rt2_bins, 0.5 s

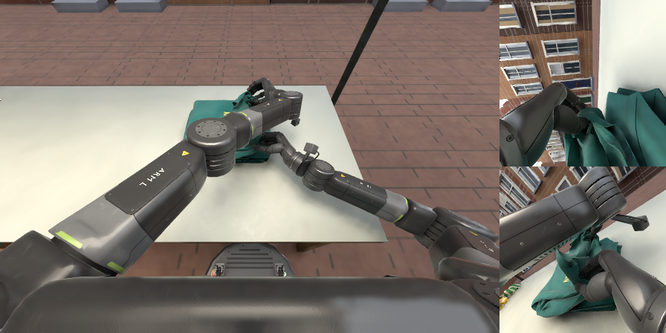R 464 -20 890, 17 96 -21, 99 -16 3, 2, tips 15 36 124, 19 55 124, 5 51 127, -13 47 122, -27 86 110. L 699 -14 891, 34 77 -54, -94 28 -20, 0, tips 17 -36 124, 23 -51 126, 2 -49 127, -13 -47 122, -28 -49 109. Base. Head 0 54. Camera 102 -2 1327, 52 0 -85, 0 -100 0

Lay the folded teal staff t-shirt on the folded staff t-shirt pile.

0 128 128 128 128 128 128 255 128 128 128 128 128 128 128 128 128 128 128 128 128 128 128 131 125 128 116 129 128 132 124 172 140 129 89 135 128 100 132 128 106 128 128 105 128 128 128 128 128 128
